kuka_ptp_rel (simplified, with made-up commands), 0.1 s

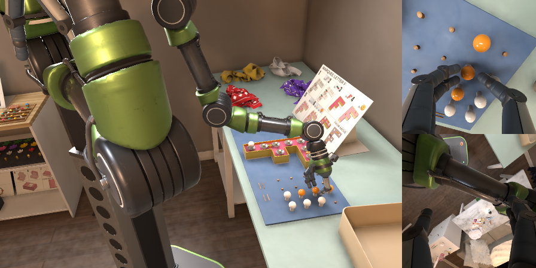R joints 29 79 128 20 115 -14, 234 -343 1600, 0 0 -100, 100 0 0, 126, tips 0 -75 146, 12 74 147, -12 74 147. L joints 20 10 70 37 -63 110, 544 326 849, -2 2 -100, 78 -62 -3, 29, tips 0 24 145, 12 -23 146, -12 -23 147. Torso joints 791. Base. Camera 625 -626 1736, -42 71 -56, 89 45 -9

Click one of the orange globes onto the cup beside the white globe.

L: PTP_REL {A1 0.00, A2 -0.04, A3 -0.03, A4 0.03, A5 0.06, A6 -0.06}
L: GRIP(29.7)
